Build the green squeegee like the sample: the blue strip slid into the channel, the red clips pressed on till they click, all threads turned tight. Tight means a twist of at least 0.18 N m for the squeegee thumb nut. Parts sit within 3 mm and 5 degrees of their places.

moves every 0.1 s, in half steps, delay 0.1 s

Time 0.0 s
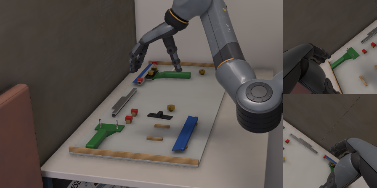C521 R549578653501600501405500531096t517487622i529606624m506607625r482607621e644575678 L506598557499600500595501470096t517513622i529394623m506393625r482393621e557597476

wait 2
Rr501490501
Rr504458495
Rr505437468
Rr504447448
Rr501475453
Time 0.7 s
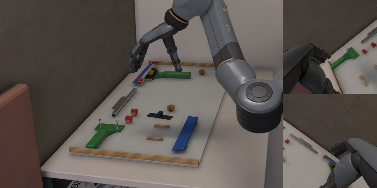C521 R549578653501600501405500531096t517487622i529606624m506607625r487552605e644575678 L506598557499600500595501470096t517513622i529394623m506393625r482393621e557597476

hold
Rr500500492
Rr500500497 Lm500501500r500501500
R487512499t500506502i499494501m500494500 L487514502502500499500t500495502i499506501m500506500r501506500
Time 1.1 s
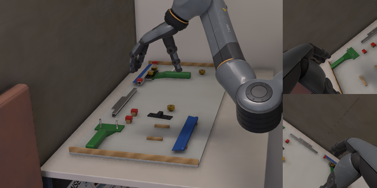C521 R549578653501600501405500531096t517487622i529606624m506607625r487540568e644575678 L506598557499600500595501470096t517513622i529394623m506393625r482393621e557597476

R469532497t500511502i499489501m500488500 L465538505504500499500t500489502i499511501m500512500r501512500
R447554497t500512502i499489501m500488500 L441562509506500498500i499511501m500512500r501512500
R429568496t500512500i499488500m500488500 L423578512508498497500t500489500i499512500m500512500r501512500
R423576494t500510500i499488500m500488500 L418584511508498497500t500490500i499512500m500512500r501512500
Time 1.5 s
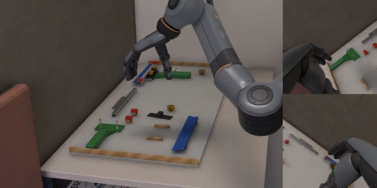C521 R541586653501600501405501531080t517498624i528595625m506595625r487540567e637580677 L497608559501600503595500470081t517502624i528405625m506405625r483405621e558601478

R423576494t500509500i499489500m500488500 L418586511509500499500t500490500i499511500m500512500r501512500
R426576495499498503500t500511500i499489500m500488500 L419586512509500499500t500488500i499511500m500512500r501512500
R426578495t500510500i499489500m500488500 L418586511509498499500t500489500i500505500m500505500r500505500
R424578496t500509500i499489500m500489500 L417584513509498499500i500505500m500505500r500505500
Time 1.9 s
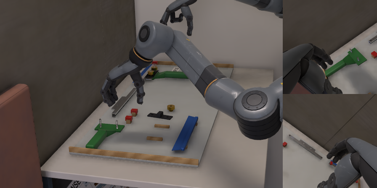C521 R524603652501600500405501530054t517510624i527580625m506581625r487540567e626588672 L479627562504600509595499470053t517490624i527420625m506419625r484420621e558605485

R422578496t500509500i499495500m500495500 L419582512507498500500t500495499i500505499
R422578496t500499500m500499500 L435574508506498501500t501476495i499516497m500510498r500502500
R424576496t501515497i499491498m500491498r500500499 L459558504506500501500t500499500i500501500m500501500
R426576495499500503500t500502500i500498500m500498500r500500501 L480536502504500502500i500496501
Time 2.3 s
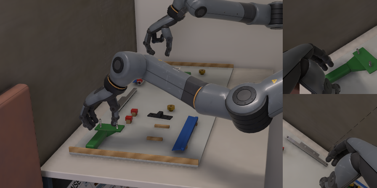C521 R507621651501600500404501530039t517517624i526573625m506574625r487540567e614594664 L463644564505599514596499471029t517474622i526430623m506426624r485423621e556606495

R425576493t500510498i500495499m500495499r500500499
R426574495t499498501i500503501m500503501r500500501 L500500500
R427574497
R442564496 L500500500
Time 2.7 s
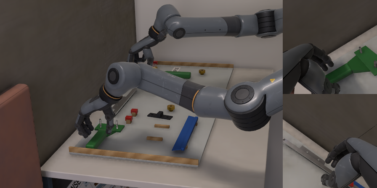C521 R492635650501600500404501529026t517526623i525568624m506569624r487540566e605597654 L462647564504599515596500471043t517482624i526423625m506423625r485423621e556606496

R463548496499500503500 Lt500501500
R483530500i500501500
R495512503
hold
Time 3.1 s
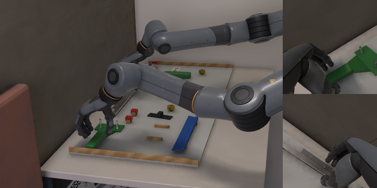C521 R483647649500600500404500529032t517523624i526571625m506571625r487540567e597598644 L462647564504599515596500471044t517483624i526423625m506423625r485423621e556606496

hold
R500500500500500500500 L498502501
L495510513
L491518526
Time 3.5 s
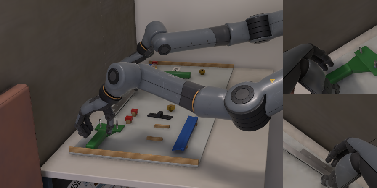C521 R483647649500600500404500529032t517523624i526571625m506571625r487540567e597598644 L461648565504599515596500471044t517483624i526423625m506423625r485423621e556606498

L493522525
L497524514500498500500
L501526504
L500524500
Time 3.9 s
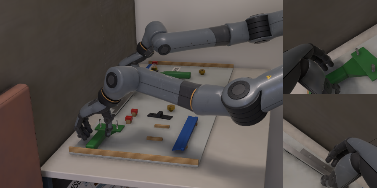C521 R483647649500600500404500529032t517523624i526571625m506571625r487540567e597598644 L460653569505599515596500472044t517483624i526423625m506423625r485423621e556606503

L499514498
L500504500
hold
Lt500495500i499505500m500505500r500505500
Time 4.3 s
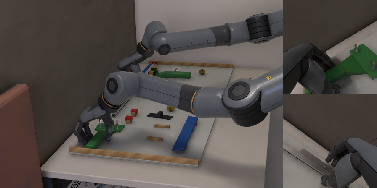C521 R483647649500600500404500529032t517523624i526571625m506571625r487540567e597598644 L460656569504599515596500472044t517483624i526423625m506423625r485423621e556607504

hold
Lt500495500i499505500m500505500r500505500
Lt500496500i499506500m500505500r500505500
Lt500496500i499506500m500505500r500505500
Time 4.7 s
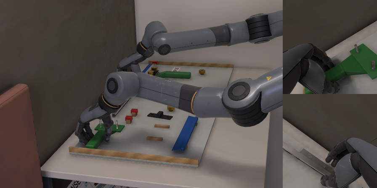C521 R483647649500600500404500529032t517523624i526571625m506571625r487540567e597598644 L460656569504599515596500472034t517479624i526428625m506428625r485428621e556607504

Lt500496500i499506500m500505500r500505500
Lt500496500i499506500m500505500r500505500
Lt500498500i500501500m500505500r500505500
Lt500500499m500502500r500505500
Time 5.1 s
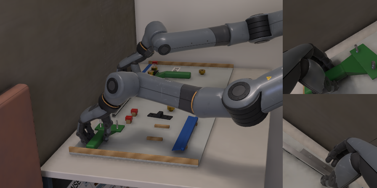C521 R483647649500600500404500529032t517523624i526571625m506571625r487540567e597598644 L460656569504599515596500472025t517476624i525434625m506434625r486434621e556607504

Lt501487497i499508498m500502499r501506500
Lt502473492i499515495m500505497r500504499
Lt503464487i498520493m500508497r500505498
Lt503466487m500508497r500506498
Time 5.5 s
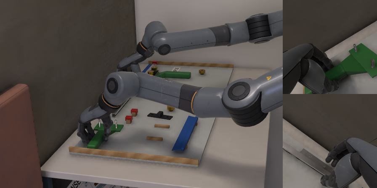C521 R483647649500600500404500529032t517523624i526571625m506571625r487540567e597598644 L460656569504599515596500472022t517474624i525436625m506435624r486436621e556607504

Lt503466487i498520493m500509497r500505498
hold
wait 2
R515486511 L500480500
R532474529e532496546 L501460502e491484487
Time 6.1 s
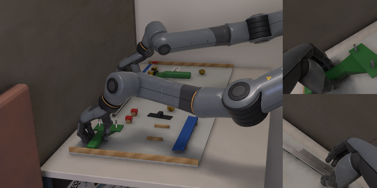C521 R484646650500600500404500529032t517523624i526571625m506571625r487540567e598598646 L460654569505599515596500472022t517474624i525435625m506435624r486436621e556606503

R558478552 L508440509
R576486569 L519434521
R585490577 L542454551
R586490579 L565482577
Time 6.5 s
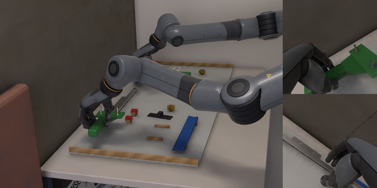C521 R497642662500600500404500529032t517523624i526571625m506571625r487540567e608598657 L463643572504599515596500472022t517474624i525435625m506435624r486436621e555604501

R585490577 L575500587
R585490577e583482550 L578500592
R585490577 L578500592499502498500
R585490577 L577498590
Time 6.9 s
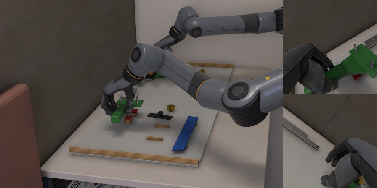C521 R518640681500600500404500529032t517523624i526571625m506571625r487540567e632596672 L481643594505599514596500472022t517474624i525435625m506435624r486436621e557608508

R584492576 L576498589e511504544
R582490577 L576500589
R581490575500500500500 L576498589
R579490572 L577498590
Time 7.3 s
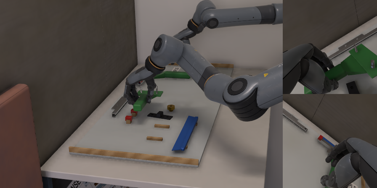C521 R536638698500600500404500529032t517523624i526571625m506571625r487540567e649589677 L498642615505599514596500471022t517474624i525435625m506435624r486436621e560609520

R563492556 L576500589
R543494538 L576498589
R521498520 L576500589e525484565
L575500587e525476565
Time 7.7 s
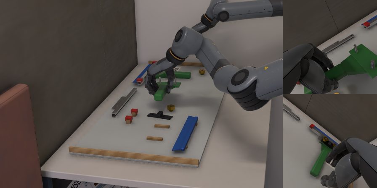C521 R546637707500600500404500529032t517523624i526571625m506571625r487540567e657585678 L513642632505599514596500471022t517474624i525435625m506435624r486436621e565609531

R500500500 L573502585e523466565
L569510579e518454558
L545528551e513464540
L521546524e508482519
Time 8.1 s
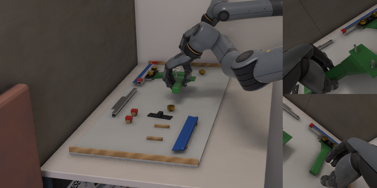C521 R546637708500600500404500529032t517523624i526571625m506571625r487540567e657585678 L528645650505599514596500471022t517474624i525436625m506435624r486436621e569601545

L505554507e505494507
L500548500e502498503
L499526498
hold
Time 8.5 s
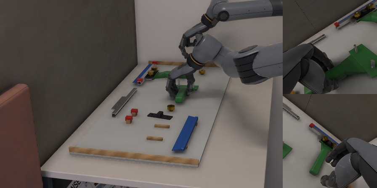C521 R546637707500600500404500529032t517523624i526571625m506571625r487540567e657585678 L530655652505599514596500471022t517474624i525436625m506435624r486436621e571598549

L502500499
hold
R495500496 Lt505466487m500508497
R478502479
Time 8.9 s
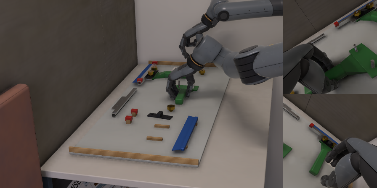C521 R546637707500600500404500529032t517523624i526571625m506571625r487540567e657585678 L530656652505599515596500471022t517474624i525436625m506435624r486436621e571599548

R456504457
R435508438
R428508431e440524490
R454504454e460490498
